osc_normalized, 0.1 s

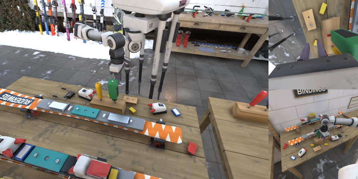R 592 149 163, 0 0 -100, 93 36 0, 25. Base. Camera 1003 531 604, -61 -41 -67, -58 82 3

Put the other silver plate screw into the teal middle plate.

[-0.036, 0.072, -0.060, -0.007, -0.006, 0.012, 0.54, 0.000, 0.000, 0.000]
